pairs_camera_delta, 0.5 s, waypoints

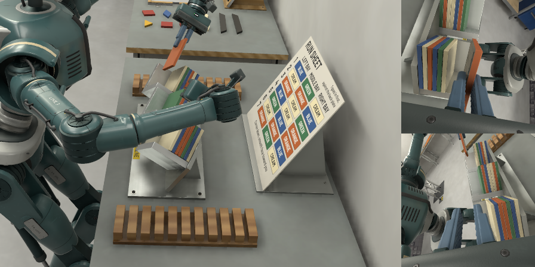R -18 -88 1389, -34 -13 93, 78 51 36, 18. L -67 -280 1796, -41 89 -21, -83 -45 -33, 9. Base. Camera 982, 7 -84 -54

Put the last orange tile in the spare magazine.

R: position x=+0 y=+0 z=+0 rotation rx=-0.5 ry=-0.2 rz=-0.1 | L: position x=-15 y=+42 z=-4 rotation rx=-4.4 ry=-5.0 rz=+2.0 grip=-9 | base forward=+0 left=-1 turn_left=+0.0
